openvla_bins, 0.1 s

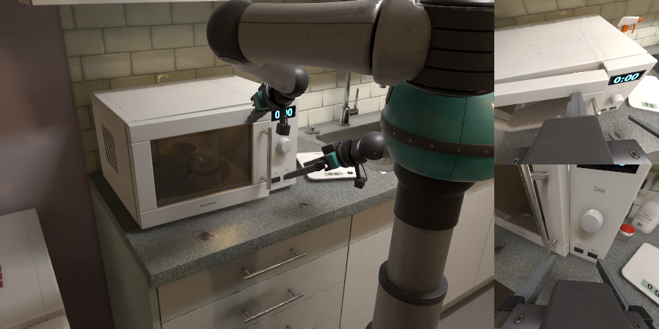R 147 15 1137, -70 26 67, 60 -30 74, 80. L 15 -119 1048, -34 24 91, 91 -17 38, 0. Camera 573, 0 -92 -40

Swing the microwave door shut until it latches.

128 128 128 128 128 128 255 125 126 133 128 128 128 0
